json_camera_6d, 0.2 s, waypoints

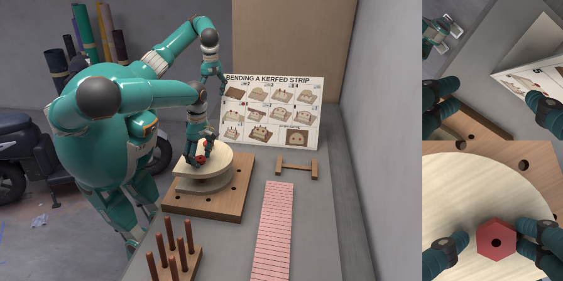R -34 59 998, 6 84 54, -63 45 -63, 43, tips 0 -31 145, 12 29 147, -12 29 146. L 7 -197 1275, 6 84 54, 93 -24 28, 62, tips 0 40 146, 12 -39 147, -12 -39 147. Base. Camera 739, -6 -84 -53
{"right": {"position": [-0.034, 0.059, 0.998], "rotation": [0.772, 0.302, -0.560, -0.633, 0.449, -0.631], "gripper": 0.043, "thumb": [0.000, -0.031, 0.145], "index": [0.012, 0.029, 0.147], "middle": [-0.012, 0.029, 0.146]}, "left": {"position": [0.007, -0.197, 1.275], "rotation": [-0.364, -0.485, 0.795, 0.930, -0.240, 0.279], "gripper": 0.062, "thumb": [0.000, 0.040, 0.146], "index": [0.012, -0.039, 0.147], "middle": [-0.012, -0.039, 0.147]}, "base": [0.000, 0.000, 0.000]}

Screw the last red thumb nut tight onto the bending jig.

{"right": {"position": [-0.035, 0.059, 0.998], "rotation": [0.977, 0.060, -0.205, -0.205, 0.534, -0.820], "gripper": 0.044, "thumb": [0.000, -0.031, 0.145], "index": [0.012, 0.029, 0.146], "middle": [-0.012, 0.030, 0.146]}, "left": {"position": [0.006, -0.197, 1.275], "rotation": [-0.363, -0.485, 0.795, 0.930, -0.241, 0.278], "gripper": 0.062, "thumb": [0.000, 0.040, 0.146], "index": [0.012, -0.039, 0.147], "middle": [-0.012, -0.039, 0.147]}, "base": [0.000, 0.000, 0.000]}
